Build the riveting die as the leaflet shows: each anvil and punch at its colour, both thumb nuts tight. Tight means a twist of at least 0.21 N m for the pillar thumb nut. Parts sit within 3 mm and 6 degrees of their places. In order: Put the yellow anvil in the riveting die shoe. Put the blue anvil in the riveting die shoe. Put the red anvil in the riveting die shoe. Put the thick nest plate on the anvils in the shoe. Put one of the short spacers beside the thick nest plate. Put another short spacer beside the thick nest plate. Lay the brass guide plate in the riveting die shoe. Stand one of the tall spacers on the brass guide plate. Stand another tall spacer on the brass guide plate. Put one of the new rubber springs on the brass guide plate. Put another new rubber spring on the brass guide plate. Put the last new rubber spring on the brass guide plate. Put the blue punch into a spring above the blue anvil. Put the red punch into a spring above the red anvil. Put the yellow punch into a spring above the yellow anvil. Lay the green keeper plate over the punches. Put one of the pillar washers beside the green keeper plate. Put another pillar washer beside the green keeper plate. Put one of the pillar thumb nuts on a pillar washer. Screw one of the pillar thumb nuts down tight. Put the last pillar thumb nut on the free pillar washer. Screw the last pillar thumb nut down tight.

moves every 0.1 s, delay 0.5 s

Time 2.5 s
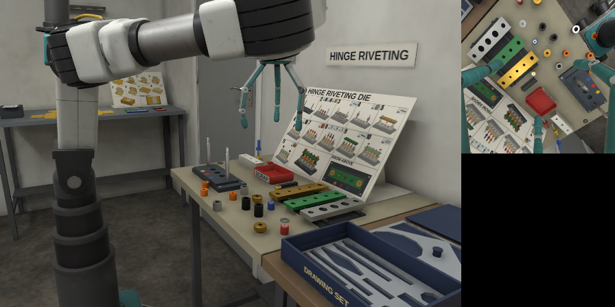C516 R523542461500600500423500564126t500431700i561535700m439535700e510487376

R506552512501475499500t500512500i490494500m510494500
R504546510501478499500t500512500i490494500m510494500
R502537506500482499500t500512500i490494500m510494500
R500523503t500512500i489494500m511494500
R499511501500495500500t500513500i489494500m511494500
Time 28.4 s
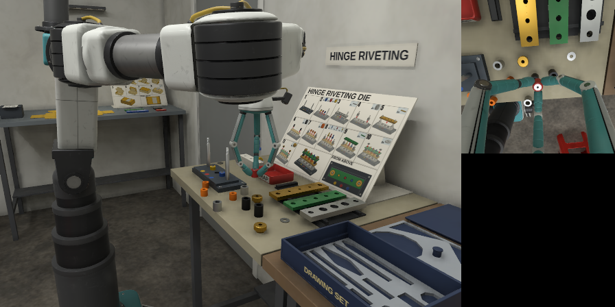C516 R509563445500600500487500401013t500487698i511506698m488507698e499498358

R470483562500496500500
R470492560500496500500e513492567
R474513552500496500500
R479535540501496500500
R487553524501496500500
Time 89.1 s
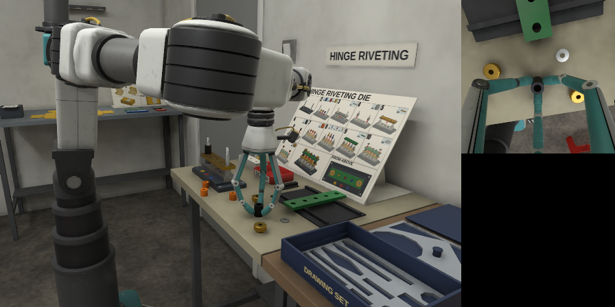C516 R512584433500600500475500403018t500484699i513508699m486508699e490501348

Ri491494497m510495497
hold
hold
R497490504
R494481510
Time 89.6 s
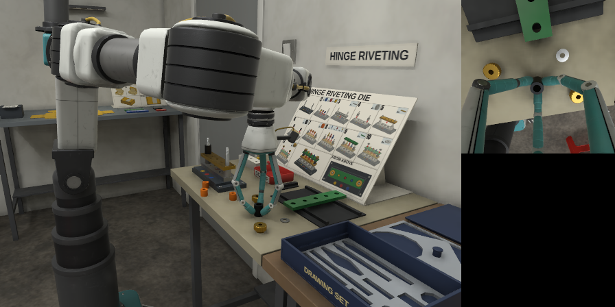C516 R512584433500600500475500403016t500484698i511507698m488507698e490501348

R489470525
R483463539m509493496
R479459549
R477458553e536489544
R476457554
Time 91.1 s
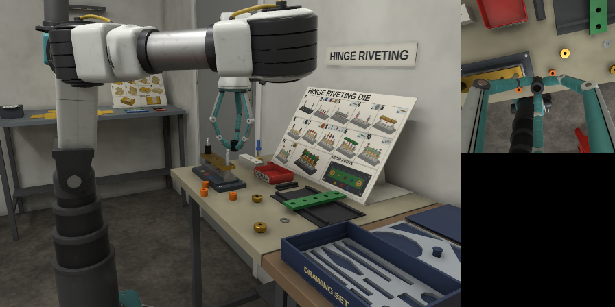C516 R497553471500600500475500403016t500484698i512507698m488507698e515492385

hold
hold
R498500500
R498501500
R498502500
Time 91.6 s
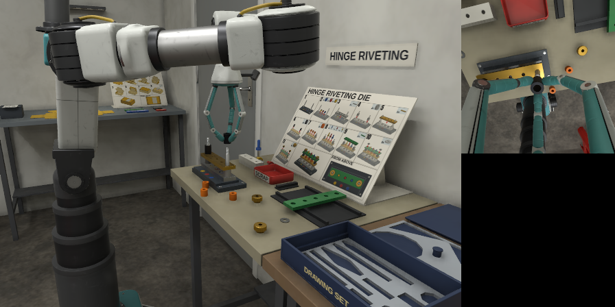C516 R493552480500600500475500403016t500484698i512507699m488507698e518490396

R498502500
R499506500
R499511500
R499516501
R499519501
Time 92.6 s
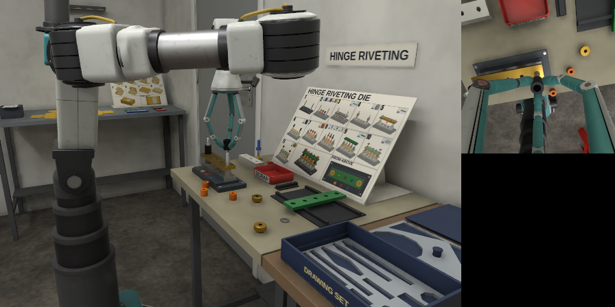C516 R493557480500600500475500403016t500484698i512506699m488507698e518493396

Rt500500499i500501500m500501500
Rt500499500i501501500m499501500
Rt500499500i502501500m498501500
R498499500t500498500i502501500m498501500
Rt500498500i502501500m498501500
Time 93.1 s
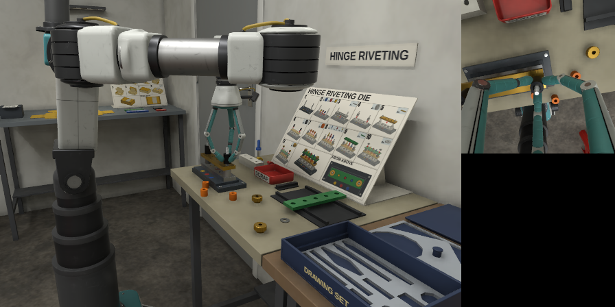C516 R493568480500600500475500403017t500483699i512506699m488506699e518498395

Rt500498500i504502500m497502500
Rm497502500
Rt500499501i503502501
Rt500499501m498501501
hold
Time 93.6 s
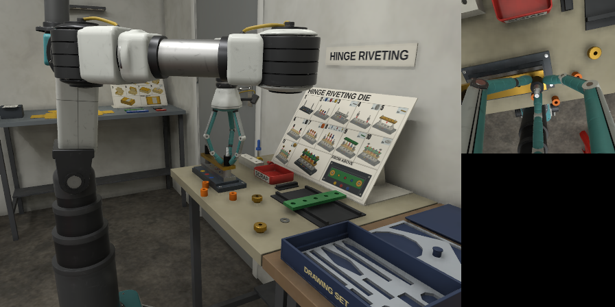C516 R493568480500600500475500403023t500480698i515508699m485508699e518499395

hold
R499489501500499500500
R499476500500498500500
R499457498500496500500
R500447493500494500500
R503463478500492500500e492484473
R506489462500491500500e485496454
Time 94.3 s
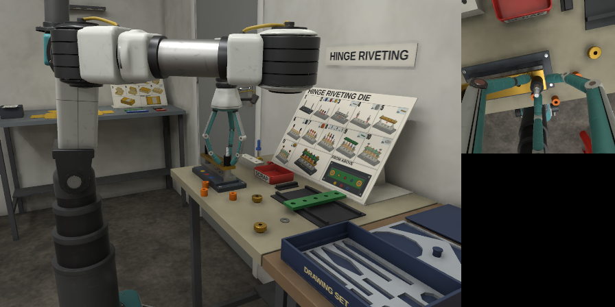C516 R493568480500600500475500403030t500479699i519511700m481511700e518499395

R508520452499491500500
R508539453499492500500
R506554461499493500500
R504559470500494500500
R502553481500495500500
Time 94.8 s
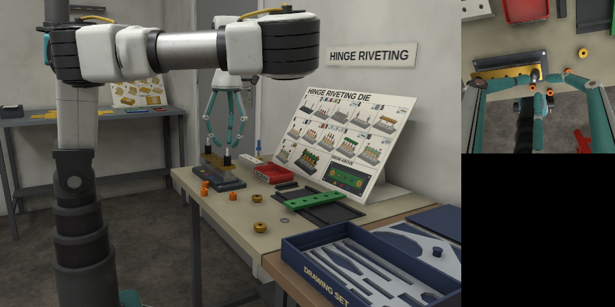C516 R494553476500600500482500402030t500479699i519511700m481511700e516492389

R500541489500496499500
R499525496
hold
hold
R499500501500500500500
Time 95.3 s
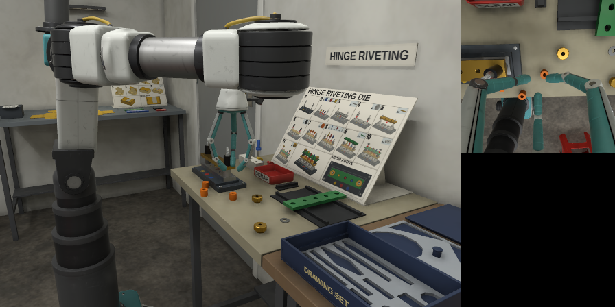C516 R497569460500600500492500400030t500479699i519511700m481511700e509500373

R499499501
hold
R499501501
R499506501
R499510501
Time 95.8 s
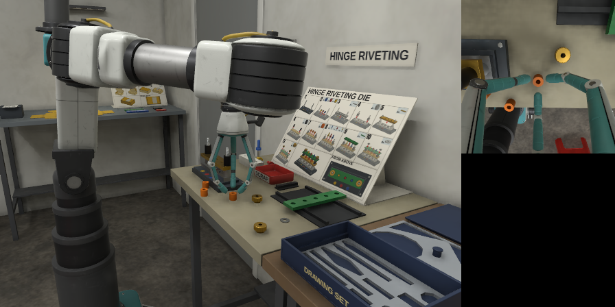C516 R497580457500600500496500400030t500479699i519511700m481511700e507504370

R499513501e498502497
R499511500
R498507500
hold
hold
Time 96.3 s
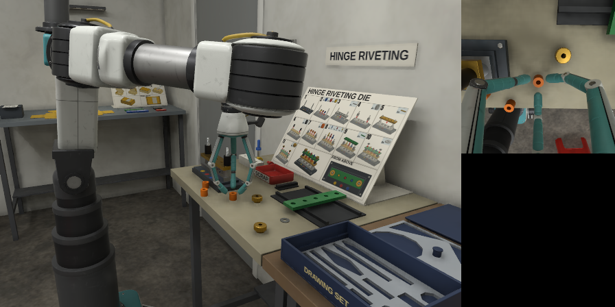C516 R497581457500600500496500400030t500479699i519511700m481511700e507505370

Rt500506500i495497500m505497500
Rt500511500m510495500
Rt500505500i495497500m505497500
Rt500504500i495497500m505497500
Rt500503499i496498498m504497498
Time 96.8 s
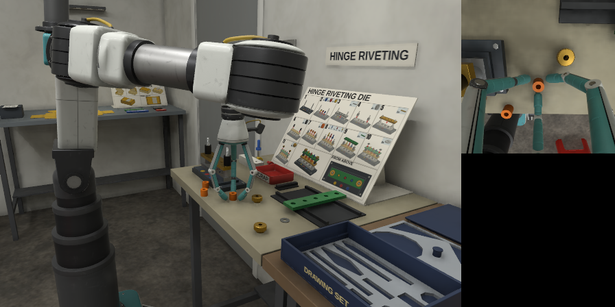C516 R497585457500600500496500400030t500479699i519511700m481511700e507505370

Rt500508497i491495496m510495496
Ri491495496m510495496
hold
hold
Ri491495497
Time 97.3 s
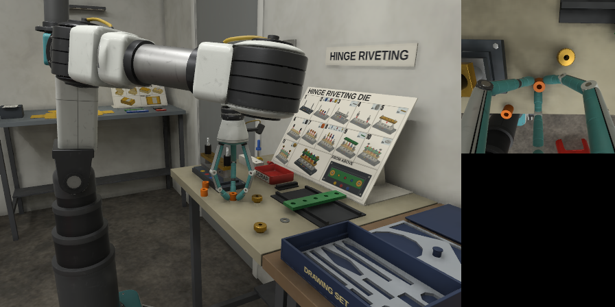C516 R497585457500600500496500400016t500486700i514508700m487507700e507505370

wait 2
R499489502500499500500
R498479506500497500500
R495463514500495500500
R493451523500493500500
R491443529500492500500
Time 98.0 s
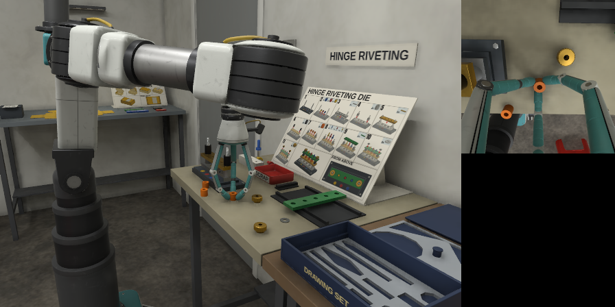C516 R497585457500600500496500400014t500488699i513508699m488507700e507505370

R491439531500492500500e516475534
R490438532499491500500e516472535
R490438532499491500500e514471537
R489438532500491500500e511471537
R489438532500492500500e509471537
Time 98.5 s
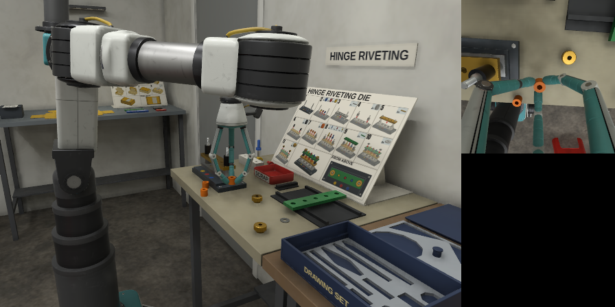C516 R496573462500600500502500400014t500488699i513508699m488507700e509502374

R490438532500492500500e506468537
R490440532500491500500e502462536
R490452530500491500500e499463531
R490470527500492500500e498471526
R493504519
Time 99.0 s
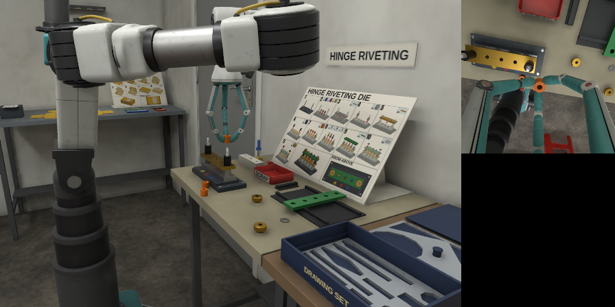C516 R493548475500600500514500401014t500488699i513508699m488507700e516491390

R496535510
R499557504
R499565500
R498567500
R498565500e503533495
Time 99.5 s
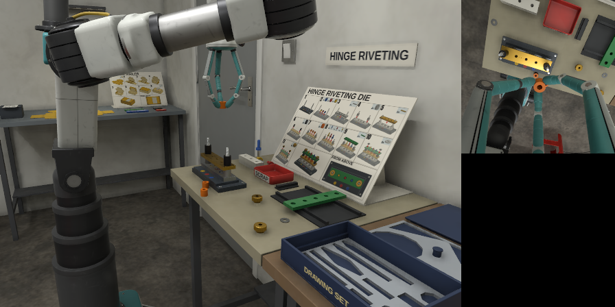C516 R489529488500600500526500403014t500488699i513508699m488507700e518476405

R498555500e502527495
R499541500t500506499i490495497m511495496
R498523501
hold
hold
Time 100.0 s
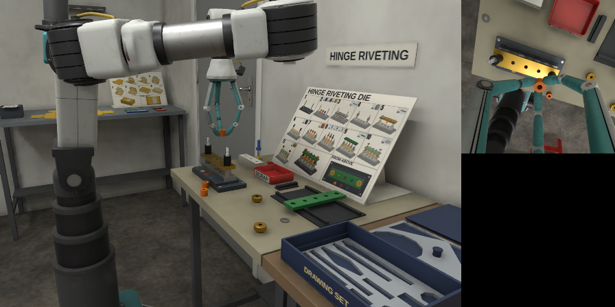C516 R489555489499600500527500404014t500488699i513508699m488507700e520489407

hold
Rt500505498m510496496
R499499500
R499500500
hold
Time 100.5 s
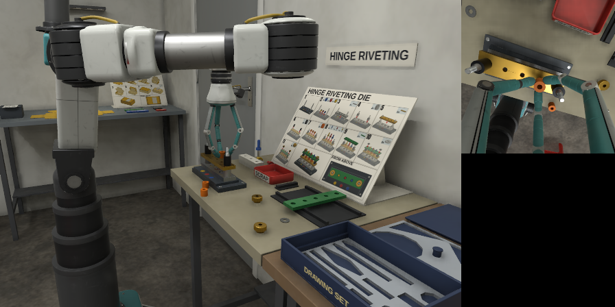C516 R489566489500600500527500404014t500488699i513508700m489507699e520494406

R498501500
R498502500
R498502500
R499502500
R499503500
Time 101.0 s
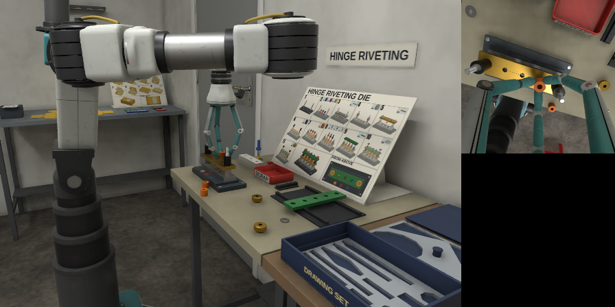C516 R489566489500600500527500404014t500488699i514508700m489507699e520494406

R499504501
R499504501
R499503501
R499502500t500503499i495497498m505498498
Rt500501500i500500501m500500501
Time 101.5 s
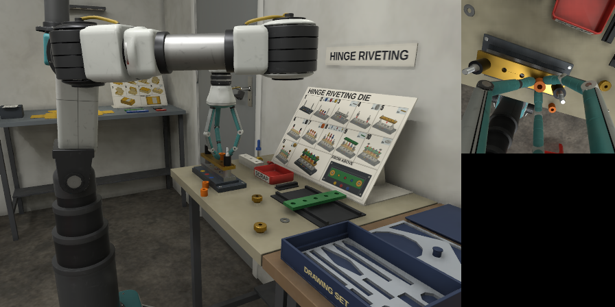C516 R489567489500600500527500404014t500488699i514508700m489507699e520494406

Rt500499500i501501500m499500500
Rt500498500i501501500m499501500
Rt500497499i502501499m499501499
Rt500497500i502501500m498501500
Rt500496500i503501500m497502500
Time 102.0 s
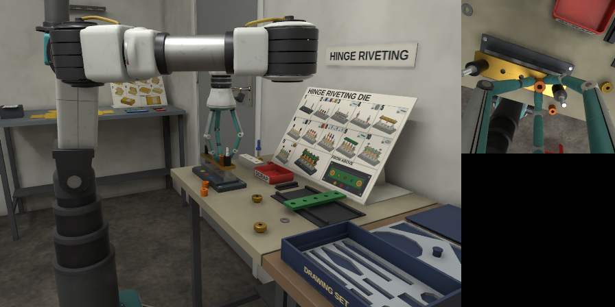C516 R489569489500600500527500404015t500488699i514508700m488507699e520495406

R498499501i501500500
Rt500497500m498501500
hold
hold
hold
R499489500500503499500
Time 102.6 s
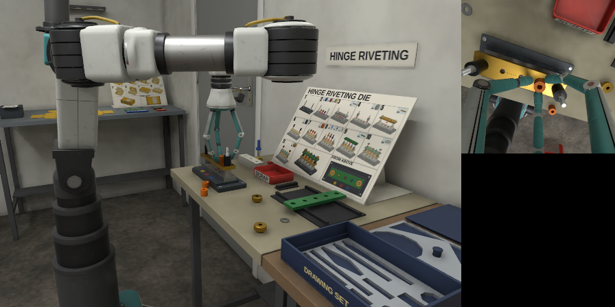C516 R489569489500600500527500404023t500483699i517510700m485509699e520495406

R498478500501506498500
R496462498502512495500
R492455495504516494500t500498501i502501500m498501500
R484464488505520493500
R475484480505521493500t500498500i501501500m498501500e496482488
R469510474505521493500m499500500e498496488
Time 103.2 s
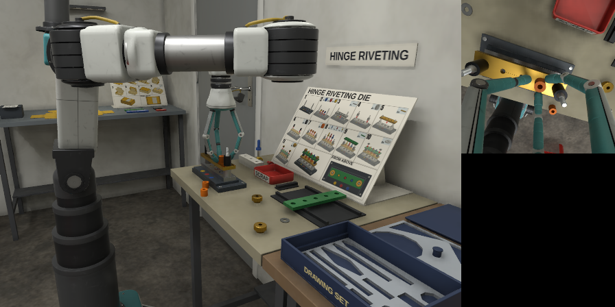C516 R489568489500600500526500403026t500480699i517510700m484510699e520495406

R467532472505519494500e500509489
R473549477504514496500
R482557484
R490552493
R495541497
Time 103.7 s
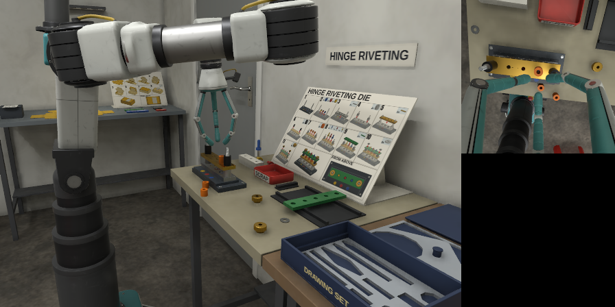C516 R485555486509600505504504400030t500478700i519511700m482511700e519486404

R497524499
R498511500
hold
hold
hold
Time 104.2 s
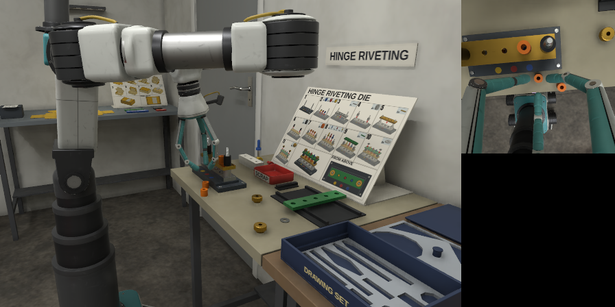C516 R477575477516599507486510401031t500478699i519511700m481511700e520497403

R498504501
R498509501
R498513501
R499513500
R498510500
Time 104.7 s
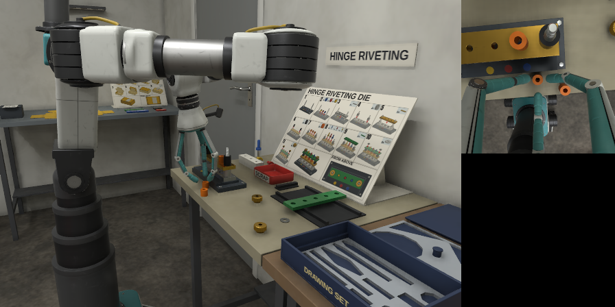C516 R476580477515599507486510401031t500478699i519511700m481511700e520499403

Rt500502500i497498500m502499500
R499501501i497498499m503498499
R500499502t500506498i492495497m508495497
R501499502t500504500i496498500m503498500
R501499502t500504501m502499501
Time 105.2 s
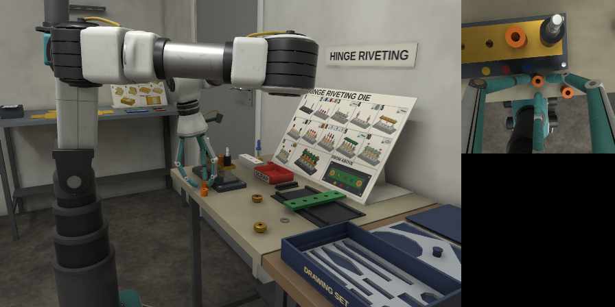C516 R476584477515599507486509401031t500478699i519511700m481511700e520501404

R501499501t500497501i503501501m501500502e500496493
Rm503498501
Rt500502500i499499500m501500500
Rt500507499i492495498m505497498
R499499501t500511497i487492496m509495496
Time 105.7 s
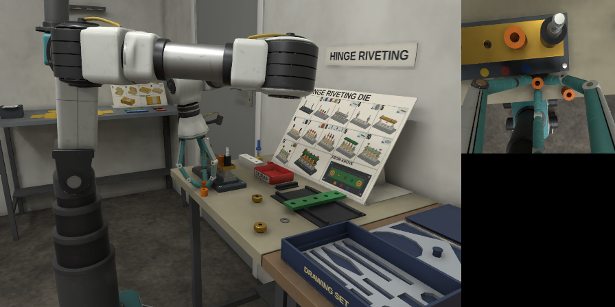C516 R476585478515599507486510401020t500482699i513508699m487508698e519502404

Ri490493496
Rt500506498i493495497m506497497
Ri492494497
R499494500500501500500
R499485501500503500500m507497498
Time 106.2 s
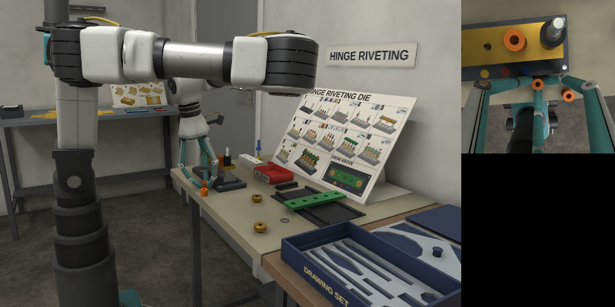C516 R477585478515599508486510401016t500484699i513508699m489506699e519501403

R499470503500507500500
R499454508500512500500
R501448520500516500500
R503452536500519500500i491493496e502473538
R505464551500519500500t500506498i491492496m508497497e501478551
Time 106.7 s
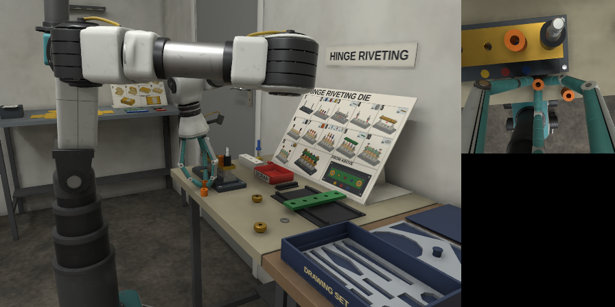C516 R477584478515599507486510402015t500485699i512508699m490506698e519501404

R507476561499519500500e499485559
R506490557500516500500t500507498e497494552
R504503543500513499500i490493496
R502509525501509499500t500508498i489492496m509497497
R500508512
